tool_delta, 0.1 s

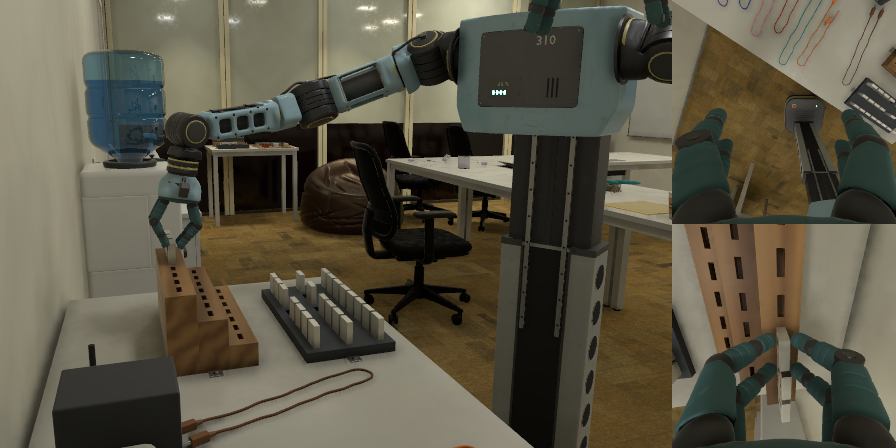R -327 276 1161, -17 98 -6, -93 -18 -34, 14, tips 19 -15 130, 19 15 131, -19 14 131, -19 -16 131. L 296 -93 711, 0 100 0, -77 0 64, 112, tips 19 66 131, 19 -66 131, -19 -66 131, -19 66 131. Base. Camera 468, 0 20 98, 100 -1 0

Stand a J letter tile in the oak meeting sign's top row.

R501498475500500500503t500498500i500502500m500503500r500498500 L500500500500500500500 B500500500
